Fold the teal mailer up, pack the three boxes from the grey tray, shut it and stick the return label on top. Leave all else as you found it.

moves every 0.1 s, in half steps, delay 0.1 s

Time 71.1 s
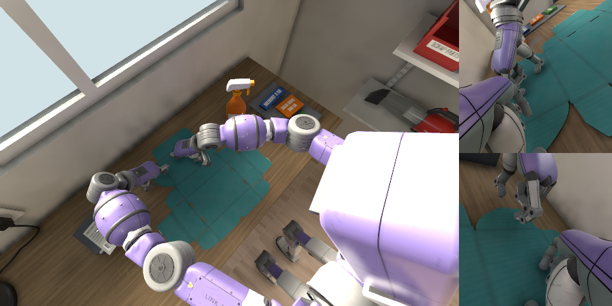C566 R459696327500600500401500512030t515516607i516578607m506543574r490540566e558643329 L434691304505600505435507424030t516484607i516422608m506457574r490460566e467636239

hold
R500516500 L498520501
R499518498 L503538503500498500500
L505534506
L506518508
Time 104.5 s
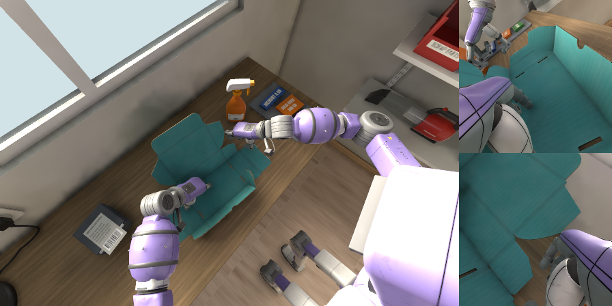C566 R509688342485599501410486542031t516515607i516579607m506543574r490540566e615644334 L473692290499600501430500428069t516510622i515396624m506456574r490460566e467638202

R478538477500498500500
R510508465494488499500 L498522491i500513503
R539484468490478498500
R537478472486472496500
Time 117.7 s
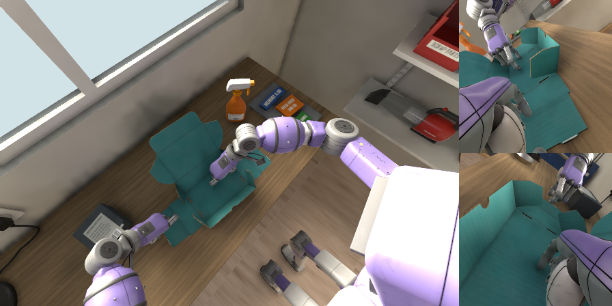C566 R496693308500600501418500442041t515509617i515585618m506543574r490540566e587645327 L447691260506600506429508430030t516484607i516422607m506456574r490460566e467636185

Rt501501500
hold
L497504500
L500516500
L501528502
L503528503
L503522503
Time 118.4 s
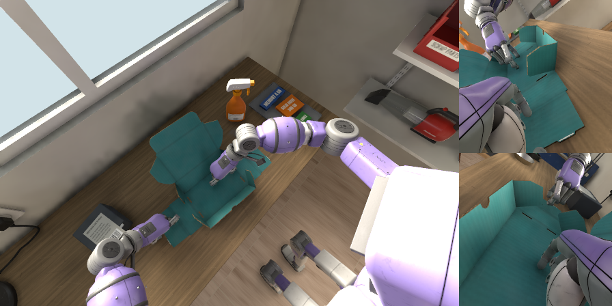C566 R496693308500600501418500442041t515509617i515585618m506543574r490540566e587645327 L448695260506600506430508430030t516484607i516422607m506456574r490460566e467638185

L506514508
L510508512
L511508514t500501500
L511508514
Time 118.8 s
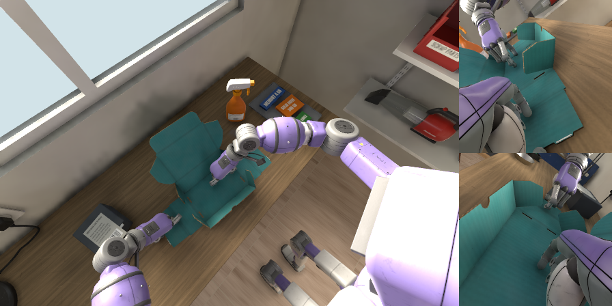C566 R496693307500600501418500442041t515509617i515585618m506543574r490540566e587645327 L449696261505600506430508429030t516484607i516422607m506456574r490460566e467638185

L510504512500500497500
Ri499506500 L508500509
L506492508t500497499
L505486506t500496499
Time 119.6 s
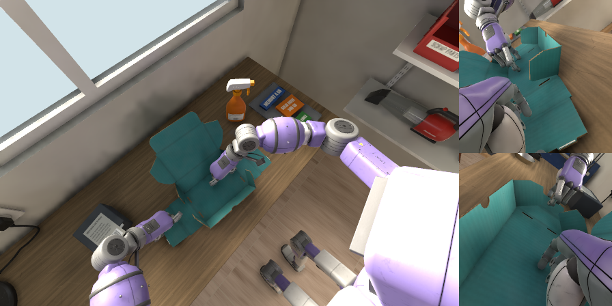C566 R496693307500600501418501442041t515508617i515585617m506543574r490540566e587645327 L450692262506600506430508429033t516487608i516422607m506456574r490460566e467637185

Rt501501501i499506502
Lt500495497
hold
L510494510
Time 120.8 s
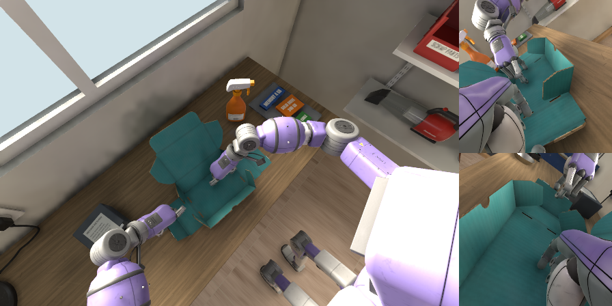C566 R496693308500600501418500442041t515509617i515586618m506543574r490540566e587645327 L455683266505600506430508429027t516481606i516422607m506456574r490460566e466633185

L459532466t500501500
L457558463t500502500
Ri499506502 L470570476t500503501
Rt501500501 L486556493t500503501
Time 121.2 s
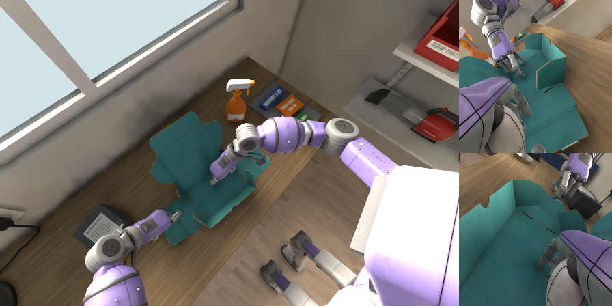C566 R496693308500600501418500442041t515509617i515586618m506543574r490540566e587645327 L449690261506600506430509429028t516482606i516422607m506456574r490460566e467637184

L498530504
Rt501500501 L508512509
L513506513
Ri499507501 L513502515
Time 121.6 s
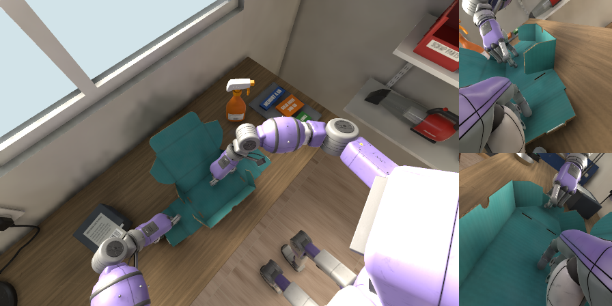C566 R496693307500600501418500442041t515508617i515585618m506543574r490540566e587645327 L449696261506600506430509429030t516484607i516422607m506456574r490460566e467638185

L513500515
L506492511
L501486504
L496482501
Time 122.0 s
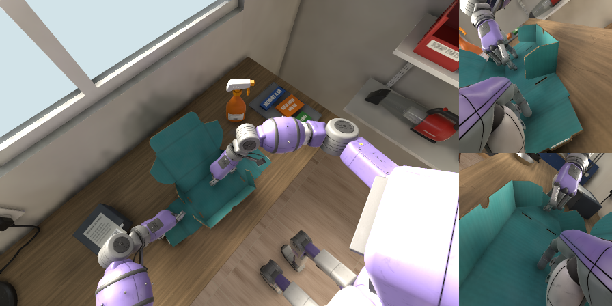C566 R496693307500600501418500442041t515508617i515585618m506543574r490540566e587645327 L452695264506600506430509429030t516484607i516422607m506456574r490460566e467638185

L496482501
L497490500
hold
Ri499507500
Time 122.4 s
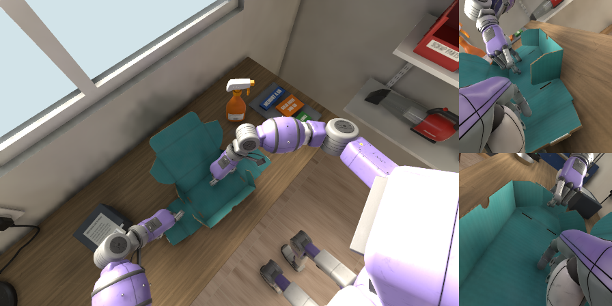C566 R496693307500600501418500442041t515509617i515585618m506543574r490540566e587645327 L452692264506600506430509429030t516484607i516422607m506456574r490460566e467637185

Rt501500500
L497502503t500498499i500503500
L496496501t501495499i501505500e498490501
L494490499i501505500
L496484501t500501500i501505500
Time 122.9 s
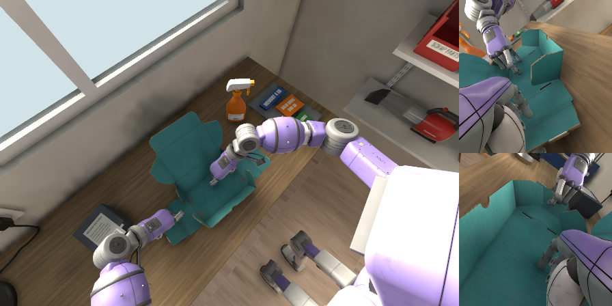C566 R496693308500600501418501442041t515509617i515586617m506543574r490540566e587645327 L451690263506600506430509429024t517480606i517426608m506456574r490460566e467636185

L501484504498500501500i500505500
L504482507i500505500
L505482509497500503500i500505500
Ri499506502 L506484511i501505500
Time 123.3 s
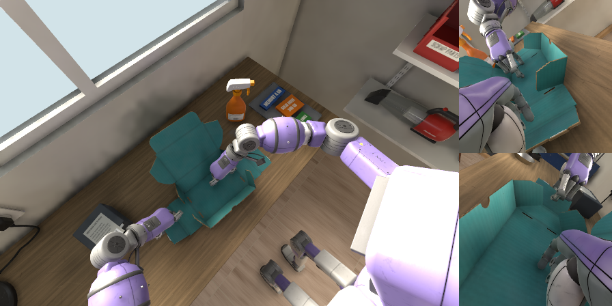C566 R496693307500600501418501442041t515509617i515586617m506543574r490540566e587645327 L452686264505600505430507429024t516483607i517432608m506456574r490460566e467634185

L509486511i501505500
L509486511498500501500i501505500
Rt501500501 L508490509i500505500
L501502504497500500500i500505500
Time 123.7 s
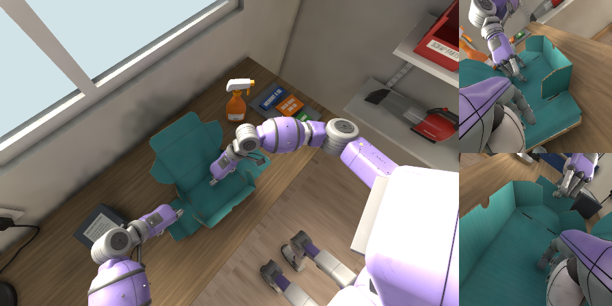C566 R496693307500600501418500442041t515508617i515585618m506543574r490540566e587645327 L454683266503600504430505429021t516483607i518438608m506456574r490460566e466634185

L492514496497500500500i500505500
L495516497498500501500i501505500
L501510504498500501500i501505500
Ri500508501 L505504509497500503500i501505500
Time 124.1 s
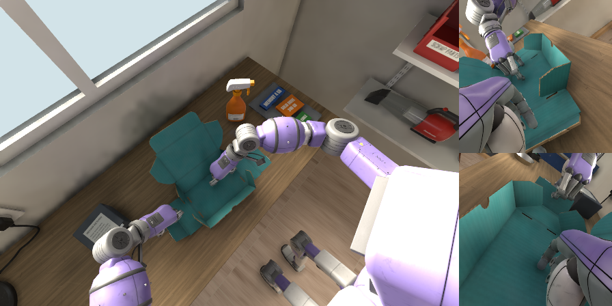C566 R496693307500600501418500442041t515508617i515585618m506543574r490540566e587645327 L454685265503600503430504429018t516483607i519444608m506456574r490460566e466634185

L505504509t500499500i500500499
Rt500501501 L506504508498500501500t500494499i500503497m500500499r500500499
L505506506498500501500t500488497i501508494m500500497r500500497
L504506507t502483496i503513492
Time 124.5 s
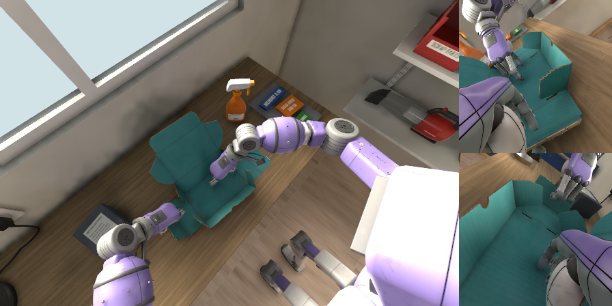C566 R496693307500600501418500443041t515508617i515585618m506543574r490540566e587645327 L456686267502600502430502429013t516480606i519448606m506457573r490460565e466634186

L502506506498500501500t501486496m500500497r500500497
L502506506t502486496i502512495m500500497r500500497
L501504504498500501500t502485494i502512494m500500497r500500497
Ri499508501 L501504504498500501500t502485492i503513492m500500497r500500497
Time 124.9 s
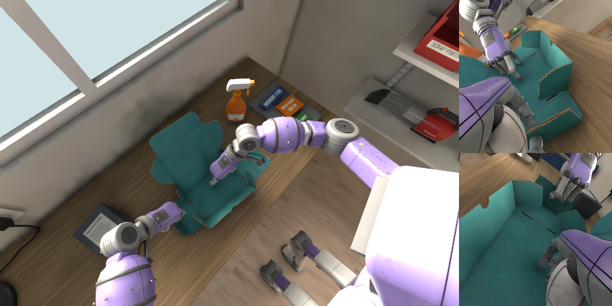C566 R496693307500600501418500443041t515508617i515585618m506543574r490540566e587645327 L457686267501600501430501429000t517469607i520454604m506456569r490460561e466634186

Li503514488m500500497r500499497
Rt499500500 Lm500500497r500499497
L496502501m500500497
hold
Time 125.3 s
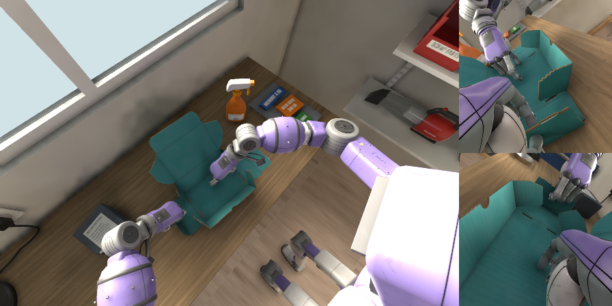C566 R496693307500600501418500443041t515509617i515585618m506543574r490540566e587645327 L457686268500600500430500429000t517467608i520454606m507456565r490459557e466634186

L496500501m500499498r500499499
L497488503
L500472503
L502464506
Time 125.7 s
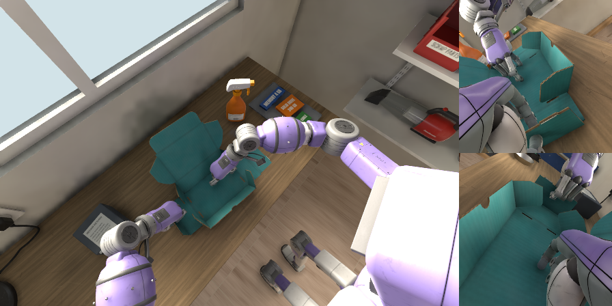C566 R496693307500600501418500443041t515509617i515585618m506543574r490540566e587645327 L457684268500600500430500429000t517467608i520453606m507455563r490458556e466634186

L509462511498500501500
Rt500499501 L522460523495500504500e496478514
L535460536491500508500
L544466544488500510500
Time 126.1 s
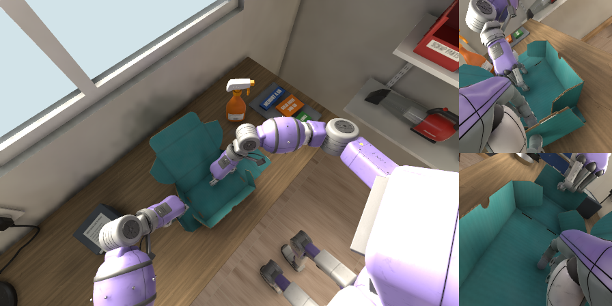C566 R496693307500600501418500443041t515509617i515585618m506543574r490540566e587645327 L462675272497600497429496429000t517467608i520453606m507455563r490458556e465629189

L549472547486500511500t502488491i504516486r500499499
L552486550484500516500
L551500549484500516500
Ri500507500 L539506538e501490546
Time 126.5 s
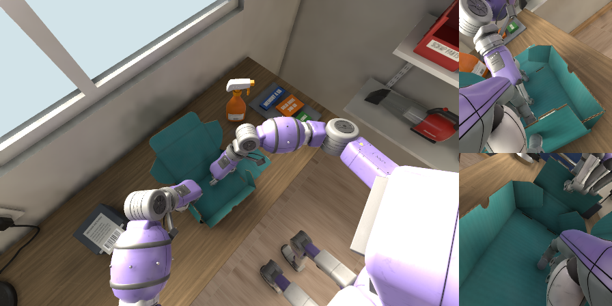C566 R496693307500600501418500443041t515508617i515585618m506543574r490540566e587645327 L472671280488598488431483430000t516467608i520453607m507455563r490457555e465627198

L523510525497500503500
L510506512
hold
Ri500507501
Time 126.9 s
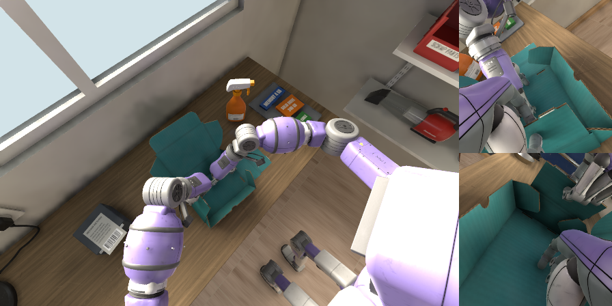C566 R496693307500600501418501443041t515509617i515586617m506543574r490540566e587645327 L476672284484598485432478430000t516467608i520453607m507455563r490457555e465626204

hold
Li504517484
hold
L494504499502502496500t502490495i503513488
L479500484506502492500t501497498i501505496
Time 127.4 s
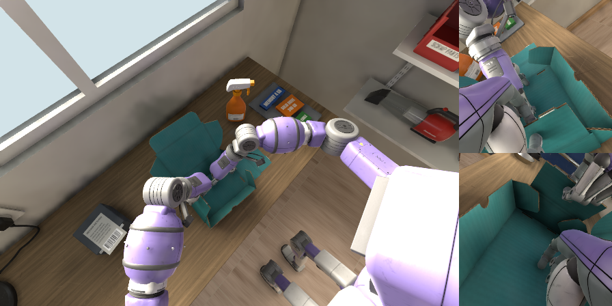C566 R496693307500600501418501443041t515509617i515586617m506543574r490540566e587645327 L476672284485598485431479430000t516467608i520453607m507455563r490457555e465626204

Ri499506502 L462496469511500488500t500501500i500500501
Rt499499501 L451500460514500486500t500502500i500499501
L453508461514500486500t500503500i500498501
L460512468513500487500i499497500
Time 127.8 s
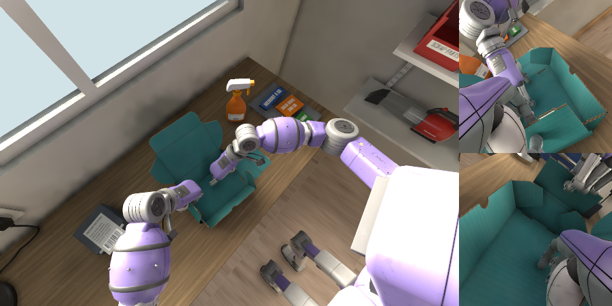C566 R496693307500600501418501443041t515508617i515585618m506543574r490540566e587645327 L469671278493600493430490429000t516469608i520452608m507455563r490457555e465628197

L471506477511500488500t500505499i499493500m500500502r500501502
Rt499500501 L480468485508500491500t500509500i498484500m500501506r500501505
Ri500507501 L487430490502496496500t500511499i498482500m500501507r500501505e500474490
L505438496499484498500t499513504i498481500m500501507r500501505e500472484
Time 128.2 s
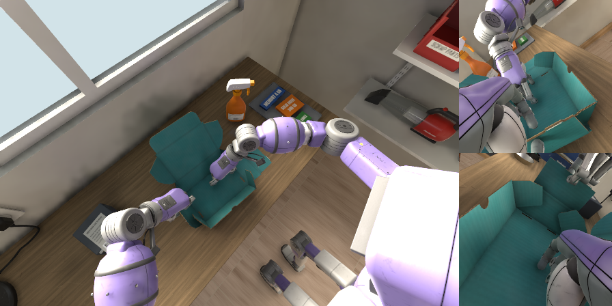C566 R496693307500600501418500443041t515508617i515585618m506543574r490540566e587645327 L464667274500600501430501429014t516477608i518439608m507456567r490458559e465629190

L520470499500472500500t498510506i498485500m500500505r500501505e503482469
L526494500500466500500t499506503r500501505
L526500500500464500500t500501498m500500502r500501503
L527504501499462498500t501497496
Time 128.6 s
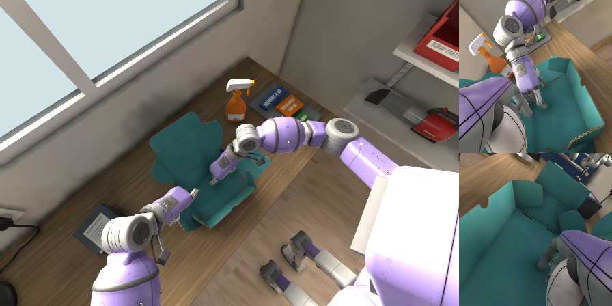C566 R496693307500600501418501443041t515508617i515585618m506543574r490540566e587645327 L469661273500600500446500416034t515488612i516422608m507457573r490459565e466625184

L527504501499464498500t501497496
L528504500500464500500
L528502500500464500500
L528502500500464500500
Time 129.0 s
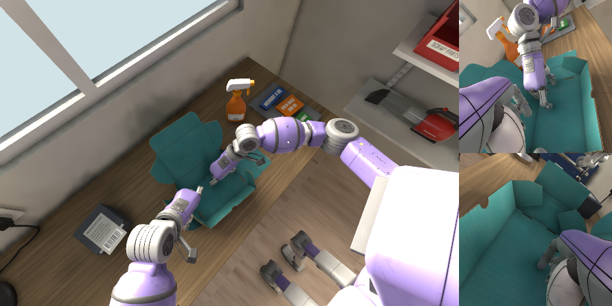C566 R496693307500600501418501443041t515508617i515585618m506543574r490540566e587645327 L475661272499600500471500404031t516485607i516421608m507457574r490460566e467624178

Ri501507501 L527502501502464499500
L528504503500462497500
L530508501499464498500
L534522503497464500500
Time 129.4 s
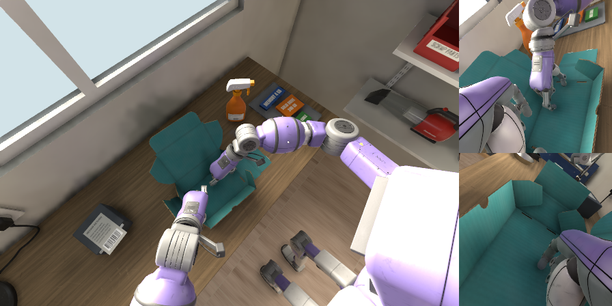C566 R496693307500600501418501443041t515509617i515585618m506543574r490540566e587645327 L482661272500600500498500400031t516485607i516421608m507457574r490460566e468623176

Ri500507501 L538538502496464498500e495502519
L545560504495464497500e493508529
Rt498500500 L546574506493464498500
L541578505489466496500
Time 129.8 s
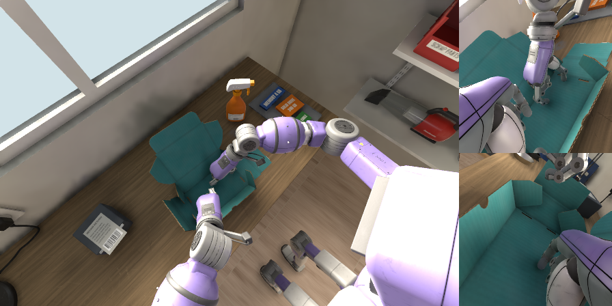C566 R496693307500600501418501443041t515509617i515585618m506543574r490540566e587645327 L493673273501600496527496404031t516485607i516421608m507457574r490460566e466626182

L531576506488468495500
L514570507484470493500
Rt498499501i500506501 L498564510478472489500
L479554522476478486500
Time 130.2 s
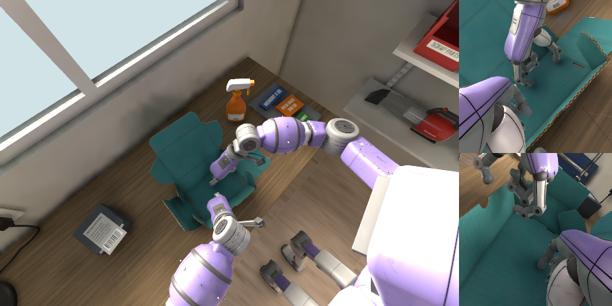C566 R496693307500600501418500443041t515509617i515586618m506543574r490540566e587645327 L497688273509598485547482414031t516485607i516421608m507457574r490460566e466633194

L470544533476484486500e500506557
Rt499499501 L475524529484492490500
L482504520
L480498519
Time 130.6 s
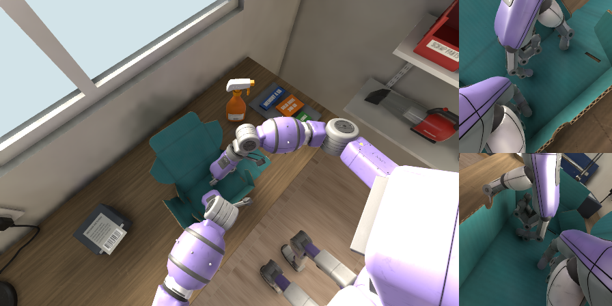C566 R496693307500600501418500443041t514509617i515586618m506543574r490540566e587645327 L493693278517595474552469421032t516485607i516421608m507457574r490460566e466633202

L477502522
L483510517t499499500
L491516508
L494518502t499498500
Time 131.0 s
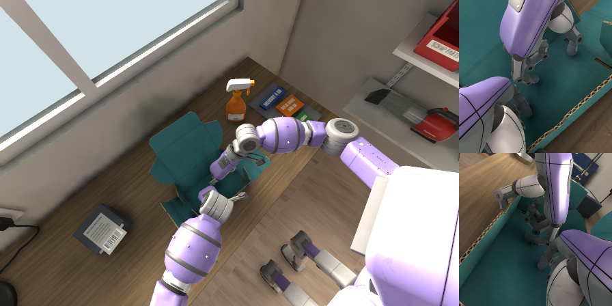C566 R496693307500600501418501443041t514509617i515586618m506543574r490540566e587645327 L490693281517595474552469421031t516485607i516421608m507457574r490460566e466633204

L496520501
L497520500
Lt500499499i500499500
hold
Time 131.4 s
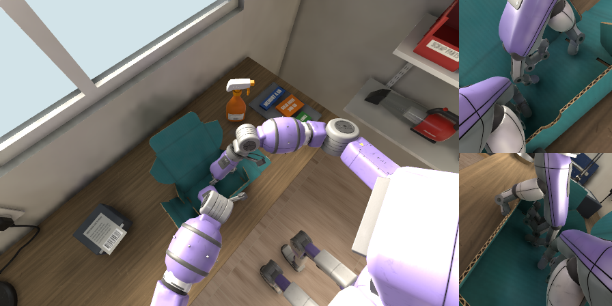C566 R496693307500600501418501443041t514509617i515586618m506543574r490540566e587645327 L490694281516595475552470420029t515484607i516423606m507457574r490460566e466634204

hold
R501520502i501506502 Li499497502
R501512502
R501504502i501505502
R503492500500500497500 Li499496503
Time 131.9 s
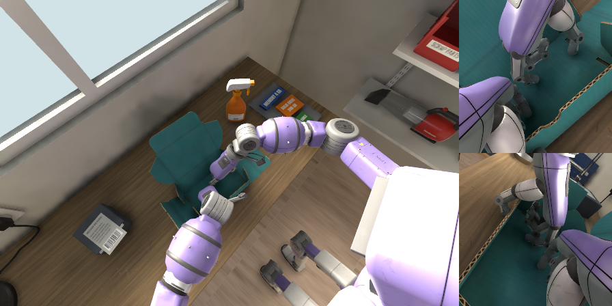C566 R496693308500600501418501443041t514509617i515586618m506543574r490540566e587645327 L490694281516596475553470420029t516484607i516423606m507457574r490460566e466634204

R508456506
R516418516t501500499i500498499
R525406524496506498500i499496498e526448522 Li499495503
R533418530492512496500i499496498
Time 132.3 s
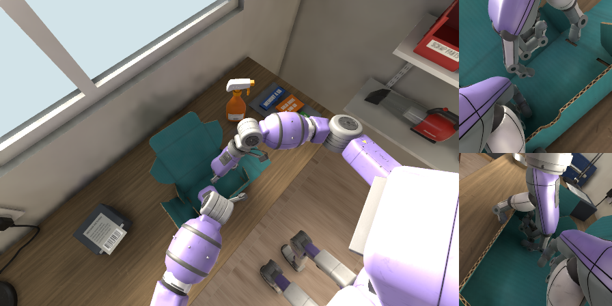C566 R499681309501600501418501443043t514508617i516588619m506543574r490540566e590638330 L490694281516596476553471420029t516484607i516423607m507457574r490460566e466634204

R540448532486520496500 Li499494503
R542482532482526494500i500499500
R544496534479530494500 Li499493503
R544498534479532494500
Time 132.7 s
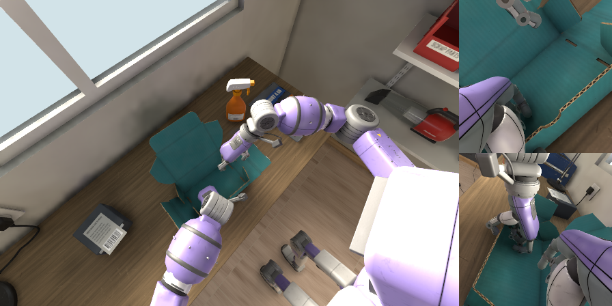C566 R507672314503600492411499455041t515508617i515586618m506543574r490540566e598636333 L490694281516596476553471420029t516484607i516423607m507457574r490460566e466634204

R542498532481532495500 Li499493504
R542498532481530495500 Li498492504
R544498534479530494500 Lt500501500
R542500532479530494500
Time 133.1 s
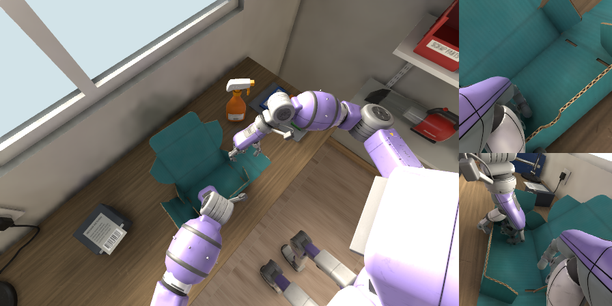C566 R516671320502597477403497477041t515508617i515585618m506543574r490540566e611637335 L490694281516596476553471420029t516484607i516423607m507457574r490460566e466634203

R542500532481530495500e558496501 Li498491503
R540498529481528495500e554494499
R529500525479530497500e547500497 Li498490503
R515506519477528498500e533506496
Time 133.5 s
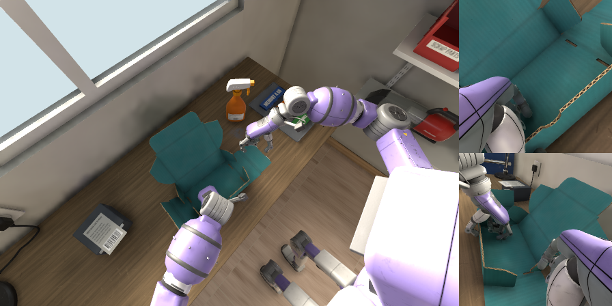C566 R526670326499593462400498500041t515508617i515585618m506543574r490540566e623637335 L490694281516596476553471420030t516485607i516423607m507457574r490460566e466634203

R503508513477528501500
R494508508476528502500 Lt500499500i498489503
R490512503474526503500
R487512503476526502500
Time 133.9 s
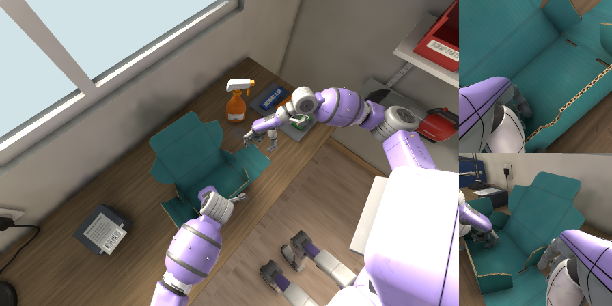C566 R527671328489585448402500521041t515508617i515585618m506543574r490540566e629639334 L490694281516596476552471420030t516485607i516423607m507457574r490460566e466634203

R487512503476526502500 Li498488503
R486510501476526502500
R486512501474528503500
R488512502477528503500 Li498487503
